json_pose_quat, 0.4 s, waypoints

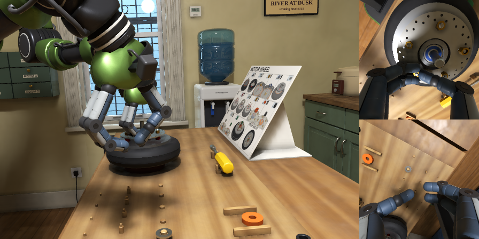R 445 -381 169, 0 0 -100, -85 -52 0, 16, tips 0 -17 130, 12 16 131, -12 16 131. L 448 -51 105, -1 0 -100, 80 60 -1, 0, tips 0 8 127, 12 -6 129, -12 -5 129. Base. Camera 486 -801 284, 7 98 -18, 100 -8 -4
{"right": {"position": [0.445, -0.381, 0.169], "rotation": [0.001, 0.873, -0.489, -0.001], "gripper": 0.016, "thumb": [0.000, -0.017, 0.130], "index": [0.012, 0.016, 0.131], "middle": [-0.012, 0.016, 0.131]}, "left": {"position": [0.448, -0.051, 0.105], "rotation": [0.005, -0.447, -0.895, 0.002], "gripper": 0.000, "thumb": [0.000, 0.008, 0.127], "index": [0.012, -0.006, 0.129], "middle": [-0.012, -0.005, 0.129]}, "base": [0.000, 0.000, 0.000]}

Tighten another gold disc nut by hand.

{"right": {"position": [0.445, -0.382, 0.169], "index": [0.012, 0.015, 0.131]}, "left": {"position": [0.448, -0.054, 0.104], "rotation": [0.001, -0.820, -0.572, 0.002], "thumb": [0.000, 0.002, 0.125], "index": [0.012, -0.003, 0.127], "middle": [-0.012, -0.003, 0.128]}}
